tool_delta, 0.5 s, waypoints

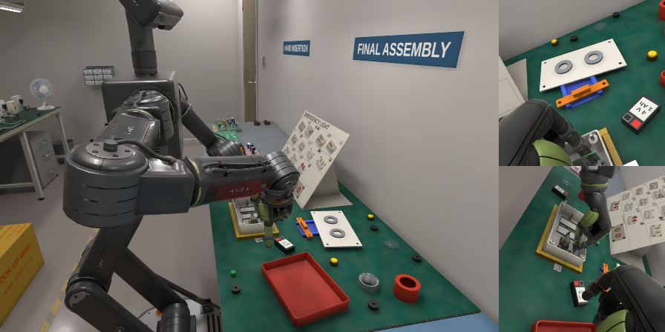R 43 413 623, 0 100 0, 9 0 100, 51, tips 15 2 124, 15 92 125, 6 43 74, -10 40 66, -21 39 60. L 32 498 847, -3 95 -31, -97 -10 -21, 0, tips 15 -42 124, 17 -54 125, 6 -44 67, -10 -42 59, -22 -40 53. Base. Camera 564, 0 37 93, 100 1 0

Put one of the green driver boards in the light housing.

R500500500500500500499t500500500i500500500m500500499r500500500l500500500 L490497531500500500500t501495499i500505498m500500500r500500501l500500500 B500500500
